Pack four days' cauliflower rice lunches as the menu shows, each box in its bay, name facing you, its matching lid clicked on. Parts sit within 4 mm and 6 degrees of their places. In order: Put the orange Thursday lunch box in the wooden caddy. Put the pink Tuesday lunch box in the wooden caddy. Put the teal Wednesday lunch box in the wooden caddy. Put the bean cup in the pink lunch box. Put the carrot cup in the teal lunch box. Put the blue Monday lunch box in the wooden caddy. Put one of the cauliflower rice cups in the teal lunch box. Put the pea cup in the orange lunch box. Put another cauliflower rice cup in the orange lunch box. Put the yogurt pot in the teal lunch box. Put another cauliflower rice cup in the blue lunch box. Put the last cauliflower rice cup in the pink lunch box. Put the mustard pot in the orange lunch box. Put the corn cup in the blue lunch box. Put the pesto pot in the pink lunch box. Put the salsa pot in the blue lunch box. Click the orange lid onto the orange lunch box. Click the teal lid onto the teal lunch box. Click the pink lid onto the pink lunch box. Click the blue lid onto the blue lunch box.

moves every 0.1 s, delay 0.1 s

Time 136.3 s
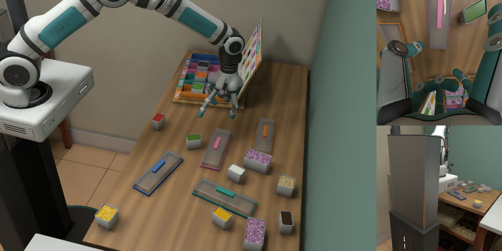C540 R536707521500600501458499591078t500440647i610464630m524534647r476533646l520507594e449592503

R503499441499482499500
R503501441499482499500
R503504441500483500500
R503508442500483500500
R502512447499484500500
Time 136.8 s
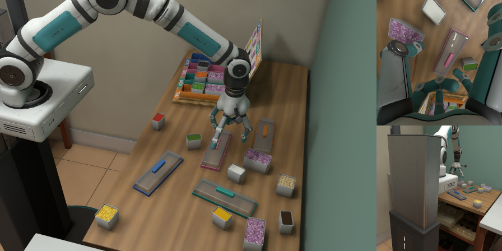C540 R538709489500600501431499572078t500440647i610464630m524534647r476533646l520507594e451593489

R502515454499486500500
R501518465500490500500
R501518476500493499500
R500515487
R499511494
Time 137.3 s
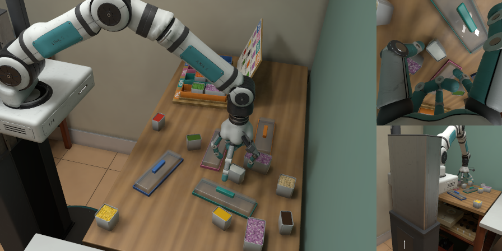C540 R539719472500600501420500560078t500440647i610464630m524534647r476533646l520507594e454599481

R498506498500499500500
hold
hold
R498503500499500500500
R497509500
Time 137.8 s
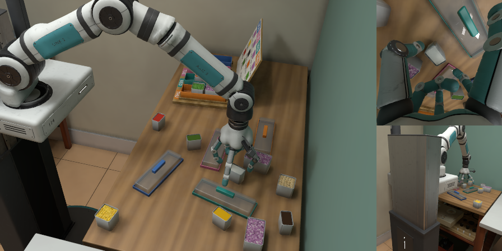C540 R539720472500600500419500559078t500440647i610464630m524534647r476533646l520507594e455600481

R497514500
R498516500500499500500
R499513500
R499508500
R498504499
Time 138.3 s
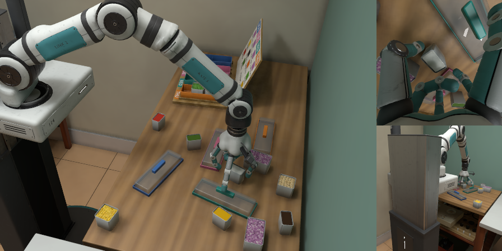C540 R539728472500600500418500558078t500440647i610464630m524534647r476533646l520507594e457604481

hold
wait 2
Rt500513499m494492502r506492502
hold
Rt500510500m494492502r506491502
Rt500504500m493490500r507490500
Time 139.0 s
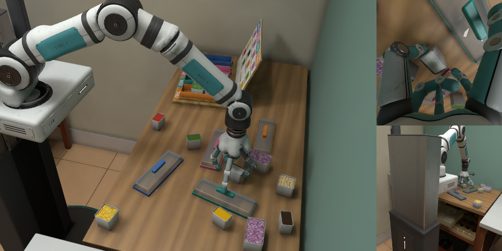C540 R539728472500600500418500558062t500451646i610464630m520528649r480527648l520507594e458604481

Rm492489499r508489499
Rm492488498r508489498
hold
Rm495492497r505492497
Rm494491496r506491496
